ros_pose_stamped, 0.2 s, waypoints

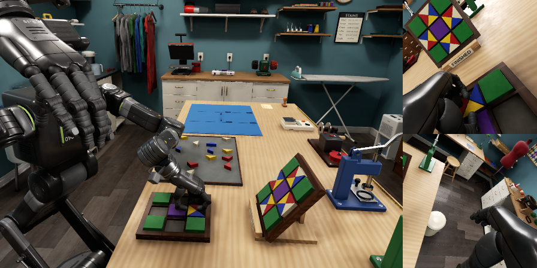R 556 -398 417, 0 0 -100, 100 0 0, 96, tips 15 -12 123, 21 106 124, 4 106 125, -13 107 122, -28 104 102. L 562 -34 27, 4 2 -100, -92 -40 -5, 15, tips 17 -25 107, 18 -68 108, 6 -43 74, -10 -40 66, -21 -39 60. Camera 854 -631 540, -38 85 -36, 91 41 2
right_pose: {position: {x: 0.5561, y: -0.3984, z: 0.4172}, orientation: {x: -0.708, y: -0.707, z: -0.001, w: 0.000}}
right_gripper: {position: 0.0960}
right_thumb: {thumb_x: 0.0149, thumb_y: -0.0120, thumb_z: 0.1231}
right_index: {index_x: 0.0211, index_y: 0.1056, index_z: 0.1242}
right_middle: {middle_x: 0.0039, middle_y: 0.1063, middle_z: 0.1253}
right_ring: {ring_x: -0.0125, ring_y: 0.1067, ring_z: 0.1216}
right_little: {little_x: -0.0282, little_y: 0.1043, little_z: 0.1022}
left_pose: {position: {x: 0.5621, y: -0.0337, z: 0.0272}, orientation: {x: -0.836, y: 0.548, z: -0.011, w: 0.020}}
left_gripper: {position: 0.0152}
left_thumb: {thumb_x: 0.0171, thumb_y: -0.0253, thumb_z: 0.1068}
left_index: {index_x: 0.0175, index_y: -0.0676, index_z: 0.1076}
left_middle: {middle_x: 0.0064, middle_y: -0.0434, middle_z: 0.0741}
left_ring: {ring_x: -0.0102, ring_y: -0.0400, ring_z: 0.0660}
left_little: {little_x: -0.0214, little_y: -0.0392, little_z: 0.0596}

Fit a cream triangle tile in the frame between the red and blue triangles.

left_pose: {position: {x: 0.5594, y: -0.0175, z: 0.0399}, orientation: {x: -0.847, y: 0.531, z: -0.011, w: 0.019}}
left_gripper: {position: 0.0234}
left_thumb: {thumb_x: 0.0170, thumb_y: -0.0196, thumb_z: 0.1068}
left_index: {index_x: 0.0166, index_y: -0.0740, index_z: 0.1076}
left_middle: {middle_x: 0.0064, middle_y: -0.0435, middle_z: 0.0742}
left_ring: {ring_x: -0.0102, ring_y: -0.0398, ring_z: 0.0660}
left_little: {little_x: -0.0208, little_y: -0.0393, little_z: 0.0601}
